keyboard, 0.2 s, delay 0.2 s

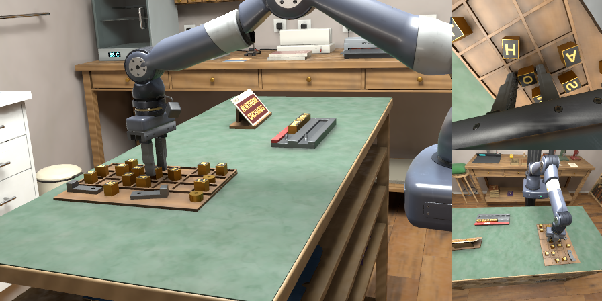R -173 353 1182, 1 100 0, -51 0 -86, 31. Base. Camera 1243, -2 26 96, 100 6 0

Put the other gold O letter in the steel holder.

> x31
